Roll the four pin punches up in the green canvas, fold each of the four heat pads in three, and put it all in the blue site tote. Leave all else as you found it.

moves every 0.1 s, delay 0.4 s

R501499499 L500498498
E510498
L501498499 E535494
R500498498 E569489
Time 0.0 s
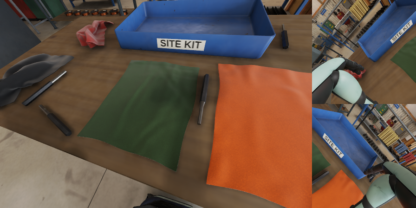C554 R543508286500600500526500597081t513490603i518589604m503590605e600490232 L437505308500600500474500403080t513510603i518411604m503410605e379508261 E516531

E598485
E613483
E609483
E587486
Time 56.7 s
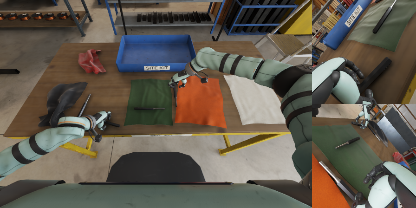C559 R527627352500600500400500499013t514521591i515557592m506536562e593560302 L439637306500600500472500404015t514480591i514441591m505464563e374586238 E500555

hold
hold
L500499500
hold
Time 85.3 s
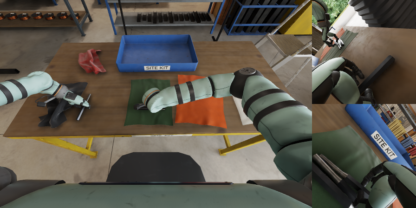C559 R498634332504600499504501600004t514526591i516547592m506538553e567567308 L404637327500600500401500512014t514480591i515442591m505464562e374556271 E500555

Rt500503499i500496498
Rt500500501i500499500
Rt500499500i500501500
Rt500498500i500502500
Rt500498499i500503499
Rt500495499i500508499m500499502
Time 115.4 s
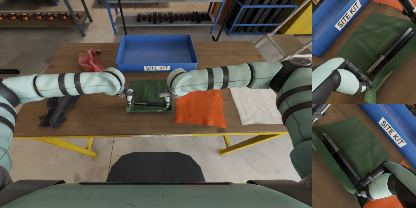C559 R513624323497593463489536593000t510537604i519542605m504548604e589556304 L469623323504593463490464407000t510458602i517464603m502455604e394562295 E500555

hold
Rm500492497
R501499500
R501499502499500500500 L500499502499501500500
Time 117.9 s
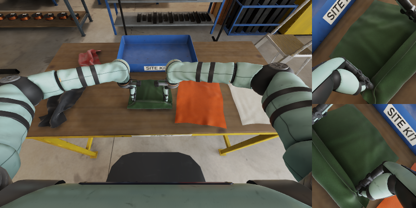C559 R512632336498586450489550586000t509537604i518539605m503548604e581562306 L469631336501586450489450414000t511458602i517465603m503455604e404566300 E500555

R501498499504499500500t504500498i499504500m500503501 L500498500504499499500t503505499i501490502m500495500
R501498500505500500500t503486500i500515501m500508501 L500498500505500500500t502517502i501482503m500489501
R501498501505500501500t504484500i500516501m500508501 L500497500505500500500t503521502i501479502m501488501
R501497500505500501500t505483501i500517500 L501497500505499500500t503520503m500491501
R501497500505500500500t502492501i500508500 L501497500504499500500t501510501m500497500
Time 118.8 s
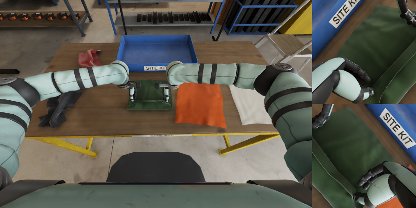C559 R513631337498590458489542590019t512524604i518555605m503556605e583562305 L469631337503591458490458410017t513475604i518446605m504444605e401566298 E500555

hold
hold
hold
R500493501503501500500 L500493501504499500500
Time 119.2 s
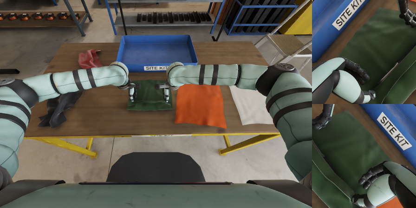C559 R513631337497592462488538592023t513522605i518557605m503557605e584562305 L469631338504592461489462408022t512478604i518443605m503443605e401567298 E500555

R500487503507501501500 L500487503508499500500
R501483502510501501500 L500483502510499500500
R501482500511501501500 L500481501510499500500
R501483499511501501500 L496481499509499499500
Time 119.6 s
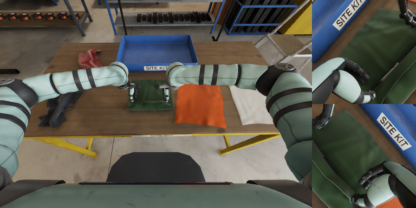C559 R513631337497593463489537592023t513522605i518557605m503557605e584561305 L469630338504593463489463408022t512478604i518443605m503443605e400567297 E500555

R500485498510501501500 L492482497508500499500
R500486497509501501500 L488483497507500500500
R500487496509500501500 L484484496506499500500
R500489495508500500500e503495500 L480485495505499500500
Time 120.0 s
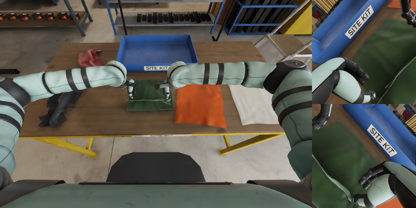C559 R513624339495597477490522597023t513522605i518557605m503557605e587559305 L469623340505597477491477403022t512478604i518443605m503443605e398564297 E500555

R501491494506501500500 L477486494504500500500
R501493494505501501500 L477489494
R500495494504500501500 L480492495501500500500
R500497494502500500500 L484494495501500500500
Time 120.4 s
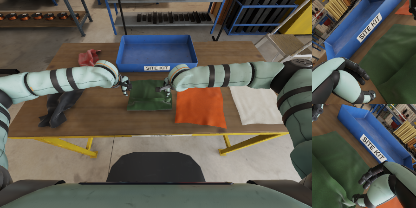C559 R513618339494599491490508599023t513522605i518557605m503557605e590557304 L463616339506599487492488401022t512478604i518443605m503443605e391561292 E500555

R501498496501500500500 L488495496
L494497498
hold
hold
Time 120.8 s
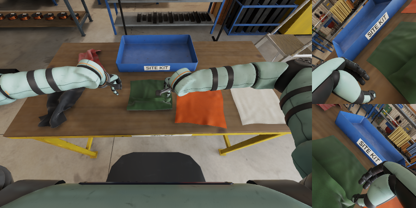C559 R513616337493600499491501600023t513522605i518557605m503557605e591556304 L453612337506599491492491401022t512478604i518443605m503443605e383556285 E500555

hold
R496499497501501499500t500495500i500505500m500505500
R492499495501503497500t500490500i500510500m500510500
R489500494500505496500t500485500i500515500m500515500
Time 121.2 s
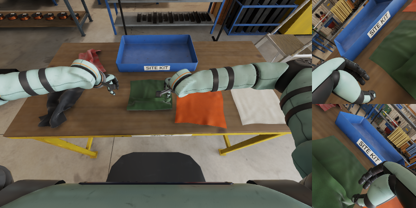C559 R513616336493600499491500600023t513522605i518557605m503557605e591556304 L451612337506599491491491401022t512478604i518443605m503443605e380555283 E500555

R486501493500505497500t500487500i500512500
R485502492501504497500
R485503492500504497500
R487503492 L501498498
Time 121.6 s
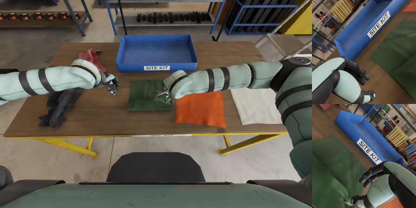C559 R510616335496600500494500600034t512516605i518563606m503563605e588556305 L451612337506599491491491401022t512478604i518443605m503443605e380555283 E500555

R488503492
R488505492
R489507492
R491507493
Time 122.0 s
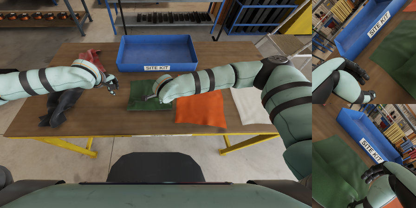C559 R504618332500600500501500600054t512506605i518573606m503572605e578558308 L451612337506599491491491401022t512478604i518443605m503443605e381554283 E500555

R492506494
R494504495
R497503496
hold
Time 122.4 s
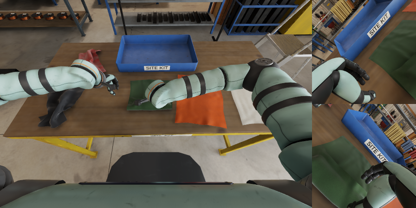C559 R499621329500600500501500600055t512505605i518573606m503572605e572560309 L451612337506599491491491401022t512478604i518443605m503443605e380554283 E500555

hold
hold
R501500499500501500500
R500502499
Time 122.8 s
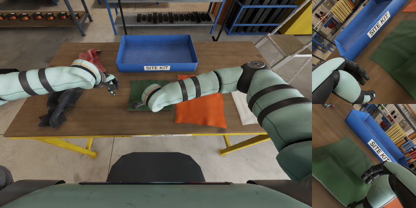C559 R496623328500600500501500600055t512505605i518573606m503572605e569562309 L451612337506599491491491401022t512478604i518443605m503443605e381554283 E500555

R500503499
R501504499
R501504499
R501504499
R501504499501500500500
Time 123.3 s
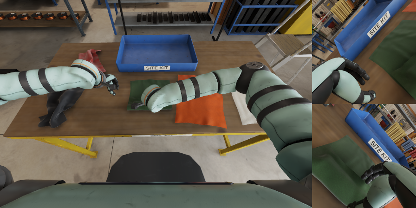C559 R496624328500600500502500600055t512505605i518573606m503572605e568563309 L451612337506599491491491401022t512478604i518443605m503443605e380554283 E500555

R501504499
R502504499
R501504499
R501504499
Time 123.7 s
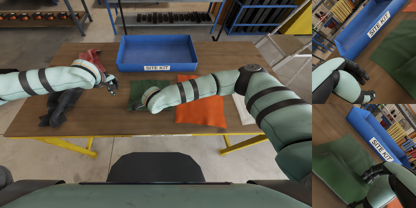C559 R496627328500600500502500600055t512505605i518573606m503572605e568565309 L451612337506599491491491401022t512478604i518443605m503443605e380554283 E500555

R501504499
R501504499e499500500
R501503499
hold
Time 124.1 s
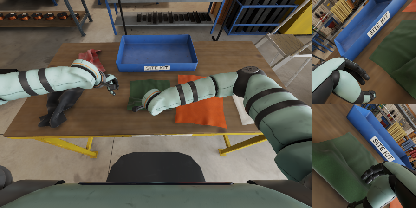C559 R496629328500600500502500600055t512505605i518573606m503572605e568566308 L451612337506599491491491401022t512478604i518443605m503443605e380554283 E500555

hold
R501501499
R501503499
R501504499
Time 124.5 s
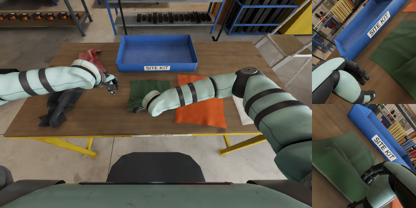C559 R496631328500600500502500600055t512505605i518573606m503572605e568567308 L451612337506599491491491401022t512478604i518443605m503443605e380554283 E500555

R501504499500500501500
R500502499
hold
hold
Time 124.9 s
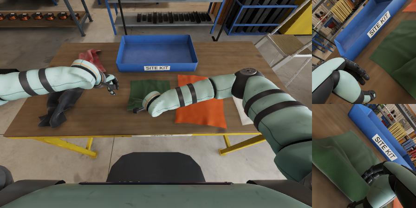C559 R496633328500600500502500600055t512505605i518573606m503572605e568568308 L451612337506599491491491401022t512478604i518443605m503443605e380554283 E500555

hold
Rm501500501
hold
R501500499
Ri499498500
hold
Rm500499500
Rm500499499
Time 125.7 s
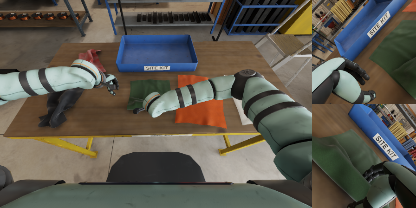C559 R496634328500600500502500600056t512505605i518574605m504574606e568569307 L451612337506599491491491401022t512478604i518443605m503443605e380554283 E500555

R501500498
Ri500498500m500499499
hold
Ri501498500
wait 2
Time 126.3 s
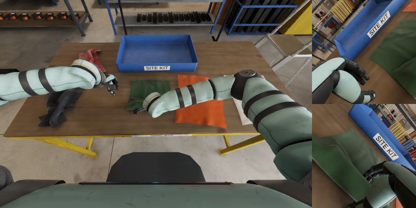C559 R496634328500600501502499600056t512505605i517574605m504573605e568569307 L451612337506599491491491401022t512478604i518443605m503443605e380554283 E500555

Rt500499500i500498500
Rt500503500i500494500m500495501
Ri500495500
Ri500495500m500495500
Rt500503500i500495500m500495500
Rt500503500i500495500m500495500
Rt500503500i500495500m500495500
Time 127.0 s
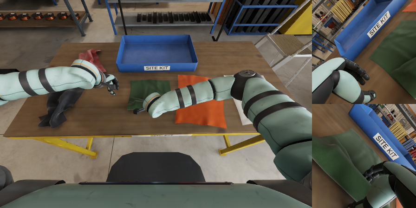C559 R496634328500600501502499600055t512505605i518573605m504573605e568569307 L451612337506599491491491401022t512478604i518443605m503443605e380554283 E500555

Rt500504500i500495500m500495500
Ri500495500m500495500
Ri500495500m500495500
R501500499i500495500m500494500
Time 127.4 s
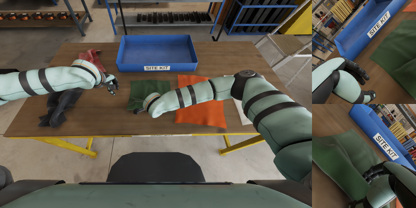C559 R496634328500600501502499600047t513509605i518568605m504568605e568569307 L451612337506599491491491401022t512478604i518443605m503443605e380554282 E500555

Ri500495500
R501500498499500500500i500494500m500499500
Rt500499499
Rt500503499i500496499m500497499
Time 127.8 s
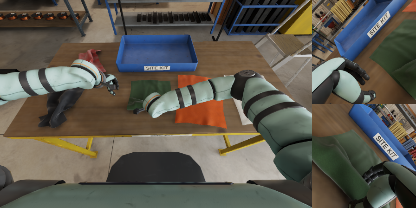C559 R496634328500600501502499600044t513510605i518566606m504565606e568569307 L451612337506599491491491401022t512478604i518443605m503443605e380554283 E500555

Rt501512498i500492498m500494498
Rt501520497i500487497m500492498
Rt501521497i499486497m500492498
Rm500492498
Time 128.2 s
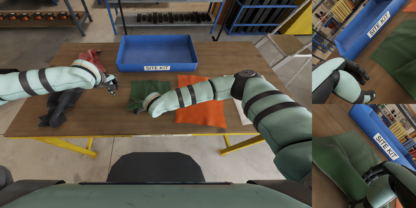C559 R496634328500600500502500600044t513509605i518565606m504565606e568569307 L451612337506599491491491401022t512478604i518443605m503443605e380555283 E500555

Rt501515497i499488498m500492499
R501500499t501515497i500488498
Ri500488498
Rt501516496i500488497m500493498
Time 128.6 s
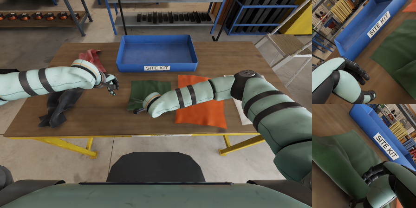C559 R496634328500600500502500600030t513517603i518560605m504560604e568569307 L451612337506599491491491401022t512478604i518443605m503443605e380554282 E500555

R501501499t501517496i500487497m500493498
hold
R501500498t501518496m500493499
Rm500493498
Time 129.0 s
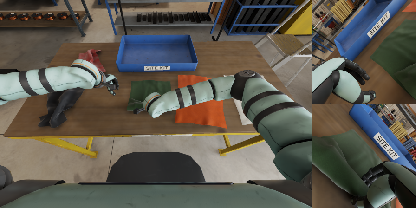C559 R496634328500600500502500600026t513518604i517557605m504557605e568569307 L451612337506599491491491401022t512478604i518443605m503443605e380554283 E500555

Rt501519495i500487496m500492498
hold
R501500499i500487496
hold
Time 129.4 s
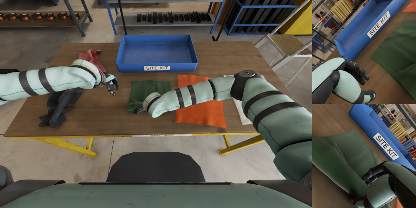C559 R496634328500600500502500600026t513518604i517556605m504556605e568569307 L451612337506599491491491401022t512478604i518443605m503443605e380555283 E500555

hold
hold
hold
hold
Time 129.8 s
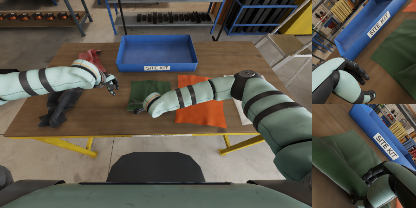C559 R496634328500600500502500600025t513518604i518556605m504556605e568569307 L451612337506599491491491401022t512478604i518443605m503443605e380555283 E500555

hold
hold
hold
hold
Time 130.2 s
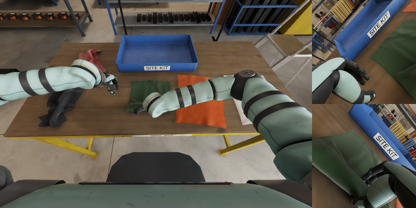C559 R496634328500600500502500600025t513518604i518556605m504555605e568569307 L451612337506599491491491401022t512478604i518443605m503443605e380555283 E500555

hold
hold
Rm500492498
hold
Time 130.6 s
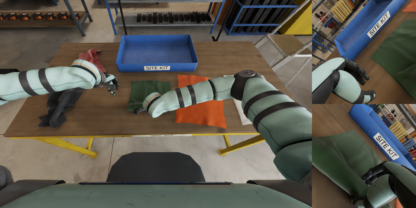C559 R496634328500600500502500600025t513518604i518555605m504555605e568569307 L451612337506599491491491401022t512478604i518443605m503443605e380555283 E500555

hold
Rt501520495
hold
Ri499487497
